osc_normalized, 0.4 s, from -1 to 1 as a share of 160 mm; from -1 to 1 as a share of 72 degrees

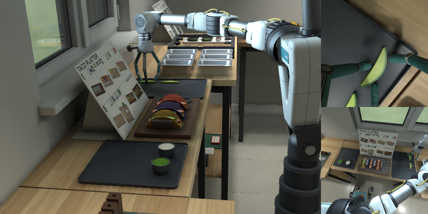R 576 -680 17, 0 0 -100, -7 -100 0, 47, tips 0 -13 200, 33 19 200, -32 19 200. Camera 385 1229 614, 6 -93 -36, -100 -5 -4

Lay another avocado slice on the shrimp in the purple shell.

[-0.006, 0.004, 0.007, 0.000, 0.000, 0.000, 0.46, 0.000, 0.000, 0.000, 0.000, 0.000, 0.000, 0.000, 0.000, 0.000]
